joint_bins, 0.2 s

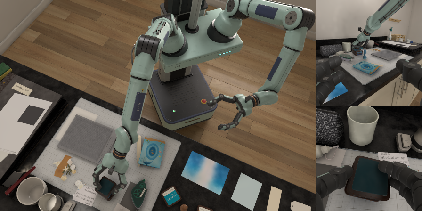R joints 16 44 -28 75 139 -15 -39, 717 -742 977, 45 -54 -71, -69 -72 11, 55, tips 0 -41 176, 15 25 175, -15 47 178. L joints -7 53 3 101 67 75 -77, 598 -160 1076, 4 -100 -3, -99 -4 11, 96, tips 0 60 176, 15 -59 178, -15 -58 178. Torso joints 534. Camera 961 -616 2149, -42 18 -89, 34 94 3

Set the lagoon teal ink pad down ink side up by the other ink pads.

125 131 123 128 126 129 131 66 128 128 128 128 128 128 128 128 128 128 128 128 128 128 128 128 161 128 128 128 128 128 128 128 128 128 128
